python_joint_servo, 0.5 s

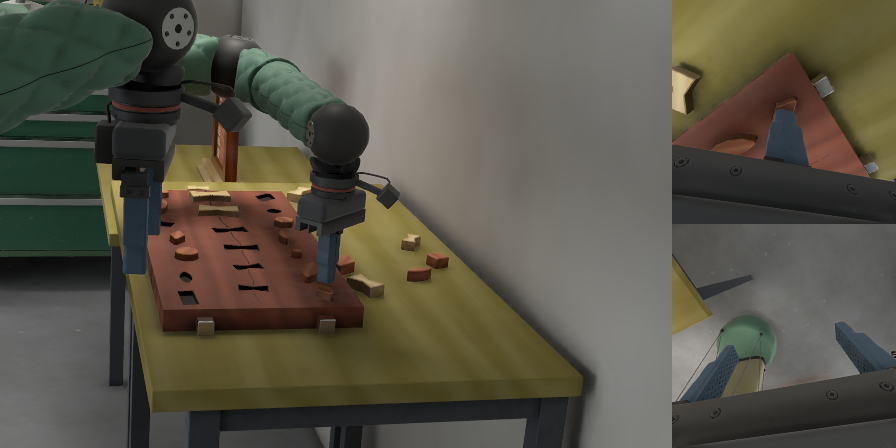R joints 96 88 -77 132 -77 104 -134, 493 -465 233, 0 0 -100, 0 -100 0, 110. L joints 84 35 -89 110 84 -89 38, 705 43 34, 0 0 -100, -61 -80 0, 0. Torso joints 628. Base. Camera 605 -1499 568, 7 96 -28, 100 -5 8
right.servo_j([1.684, 1.543, -1.350, 2.312, -1.347, 1.808, -2.346])
right.gripper.move(0.110)
left.servo_j([1.461, 0.604, -1.548, 1.917, 1.467, -1.562, 0.661])
left.gripper.move(0.000)
torso.move(0.628)
base.move(0.000, 0.000, 0.000)

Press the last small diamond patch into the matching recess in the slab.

right.servo_j([1.683, 1.542, -1.351, 2.310, -1.348, 1.807, -2.347])
left.servo_j([1.433, 0.603, -1.561, 1.909, 1.436, -1.542, 0.656])
